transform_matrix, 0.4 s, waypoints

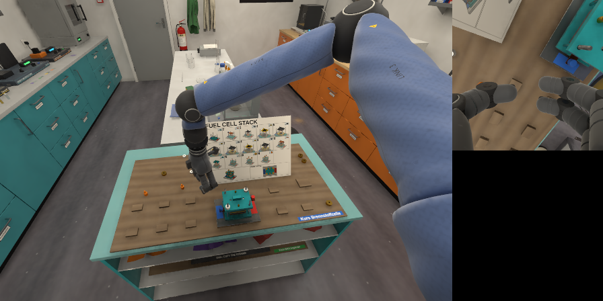R 633 58 135, 0 0 -100, -86 -51 0, 26, tips 0 -25 159, 15 23 160, -15 23 160. Base. Head -4 42. Camera 142 -8 759, 74 -5 -67, -6 -100 0
matrix: 0.513 -0.858 -0.002 0.633 -0.858 -0.513 -0.003 0.058 0.002 0.003 -1.000 0.135; gripper: 0.026; thumb: 0.000 -0.025 0.159; index: 0.015 0.023 0.160; middle: -0.015 0.023 0.160
base: 0.000 0.000 0.000
head: -0.063 0.733

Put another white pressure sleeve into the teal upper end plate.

matrix: 0.513 -0.858 0.008 0.754 -0.858 -0.513 0.002 0.147 0.002 -0.008 -1.000 0.113; thumb: 0.000 -0.026 0.159
base: 0.000 0.000 0.001
head: -0.066 0.733
